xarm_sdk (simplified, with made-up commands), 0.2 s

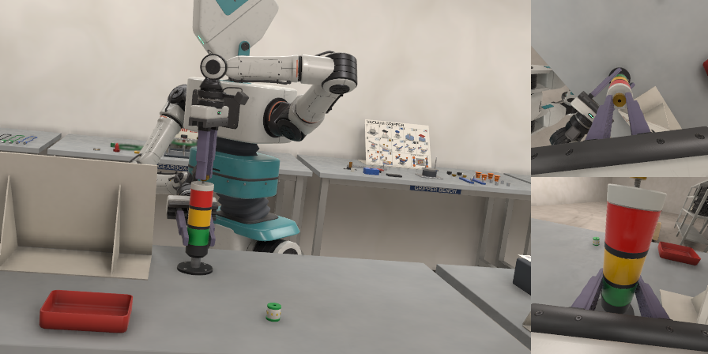R 424 279 84, 50 80 -34, 84 -54 0, 54. L 412 262 244, 0 0 -100, 92 39 0, 25. Base. Camera 1518 1425 514, -74 -65 -16, -67 74 11
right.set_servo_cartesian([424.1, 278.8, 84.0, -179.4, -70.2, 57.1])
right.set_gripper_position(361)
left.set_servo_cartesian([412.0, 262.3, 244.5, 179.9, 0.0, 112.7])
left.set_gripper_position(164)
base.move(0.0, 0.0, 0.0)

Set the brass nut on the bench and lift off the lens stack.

right.set_servo_cartesian([424.1, 278.9, 82.9, -179.4, -70.2, 57.1])
right.set_gripper_position(295)
left.set_servo_cartesian([411.8, 262.3, 244.2, 179.9, -0.1, 115.1])
left.set_gripper_position(2)
base.move(-0.3, 0.0, 0.0)
